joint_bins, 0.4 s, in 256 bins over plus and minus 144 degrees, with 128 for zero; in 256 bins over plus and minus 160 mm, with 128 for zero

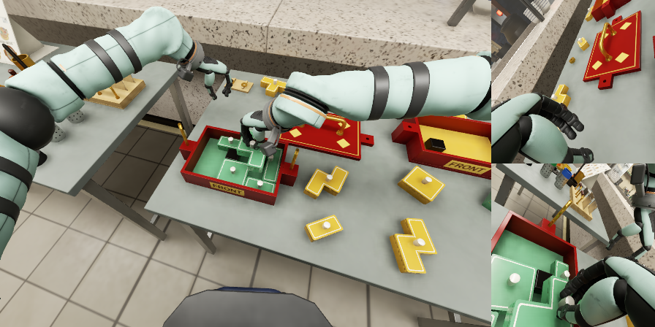R joints 106 51 -87 113 -129 58 -144, 510 1 100, 0 0 -100, 71 70 0, 7, tips 12 31 105, 20 49 106, 5 51 105. L joints 92 46 -65 66 116 -68 0, 677 99 118, 0 0 -100, -57 82 0, 22, tips 12 -22 105, 20 -57 106, 5 -57 106. Torso joints 154. Base. Camera 203 4 472, 55 3 -83, 4 -100 -1

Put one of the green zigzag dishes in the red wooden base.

127 128 128 128 128 127 128 0 128 128 128 128 128 128 128 128 128 128 128 128 128 128 128 128 69 128 128 128 128 128 128 128 128 128 128 128 128 128
